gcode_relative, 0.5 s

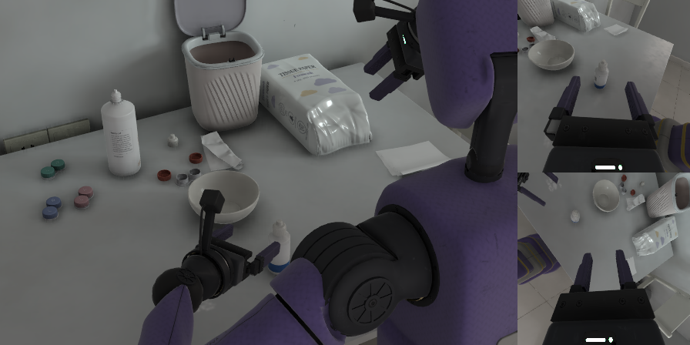R 359 -78 331, 49 34 -80, 86 -33 39, 35. L 350 126 124, 52 -82 -24, -84 -54 1, 68. Camera -421 502 866, 72 -37 -59, -46 -89 0

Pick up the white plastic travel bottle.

T1 G91 G1 X-0.7 Y0.4 Z-41.1
T2 G91 G1 X-0.1 Y0.2 Z-40.8
